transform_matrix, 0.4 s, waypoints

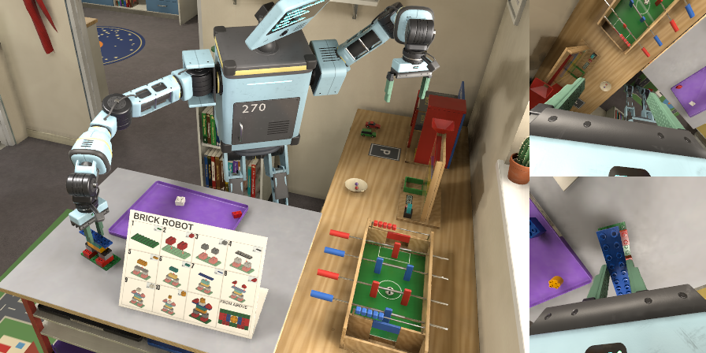R 460 -662 102, 0 1 -100, 66 -75 0, 31. L 474 353 512, 0 0 -100, 0 -100 0, 110. Base. Camera 1686 -427 1175, -78 21 -59, 24 97 3
right matrix: 0.748 0.663 0.002 0.460 0.663 -0.748 0.007 -0.662 0.006 -0.004 -1.000 0.102; gripper: 0.031
left matrix: 1.000 0.000 0.000 0.474 0.000 -1.000 0.000 0.353 0.000 0.000 -1.000 0.512; gripper: 0.110
base: 0.000 0.000 0.000

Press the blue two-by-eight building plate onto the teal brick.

right matrix: 0.749 0.662 -0.004 0.460 0.662 -0.749 0.003 -0.662 -0.001 -0.005 -1.000 0.101; gripper: 0.045
left matrix: 1.000 0.000 0.002 0.474 0.000 -1.000 -0.001 0.354 0.002 0.001 -1.000 0.512
